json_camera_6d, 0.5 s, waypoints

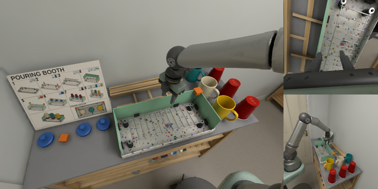R 125 13 637, 1 62 78, 59 63 -51, 47. Base. Camera 682, -1 -62 -78
{"arm": {"position": [0.125, 0.013, 0.637], "rotation": [0.807, -0.466, 0.362, 0.590, 0.629, -0.506], "gripper": 0.047}, "base": [0.000, 0.000, 0.000]}

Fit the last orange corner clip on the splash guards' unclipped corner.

{"arm": {"position": [0.125, 0.013, 0.637], "rotation": [0.808, -0.466, 0.361, 0.589, 0.632, -0.504], "gripper": 0.047}, "base": [0.000, 0.000, 0.299]}
